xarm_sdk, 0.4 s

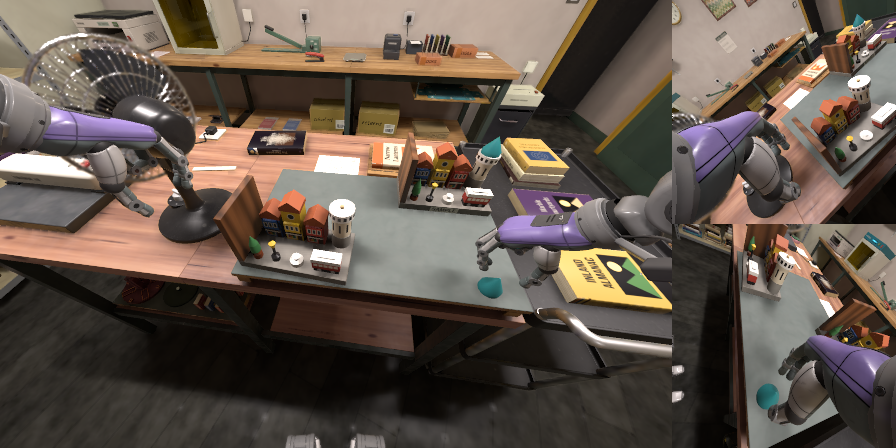R 341 -305 110, -13 -12 -98, 72 67 -18, 46, tips 15 16 124, 23 78 126, 7 77 125, -10 40 66. L 397 258 246, 1 -1 -100, -94 34 -2, 51, tips 15 -14 124, 24 -79 126, 6 -80 125, -10 -40 66. Base. Head 0 49. Camera 139 0 467, 66 0 -75, 0 -100 0
right.set_servo_cartesian([340.8, -304.7, 109.7, -169.8, -0.3, 133.2])
right.set_gripper_position(412)
right.move_thumb(15.1, 16.0, 124.3)
right.move_index(23.4, 77.6, 125.6)
right.move_middle(6.5, 77.5, 125.1)
right.move_ring(-10.3, 40.0, 65.8)
left.set_servo_cartesian([396.9, 258.0, 246.0, -179.1, 0.0, -110.1])
left.set_gripper_position(450)
left.move_thumb(14.9, -13.8, 124.4)
left.move_index(24.2, -79.5, 125.8)
left.move_middle(5.8, -79.7, 125.1)
left.move_ring(-10.1, -40.4, 65.6)
base.move(0.0, 0.0, 0.0)
head.move(-0.1, 48.6)

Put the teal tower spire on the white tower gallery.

right.set_servo_cartesian([341.0, -304.9, 109.7, -169.8, -0.2, 133.2])
right.move_thumb(15.0, 16.0, 124.1)
right.move_middle(6.5, 78.0, 125.1)
right.move_ring(-10.5, 40.1, 65.4)
left.set_servo_cartesian([360.9, 351.3, 265.5, -179.8, 0.0, -114.6])
left.move_thumb(14.9, -13.9, 124.4)
left.move_index(24.3, -80.2, 125.8)
left.move_middle(5.8, -80.3, 125.1)
left.move_ring(-10.1, -40.2, 65.2)
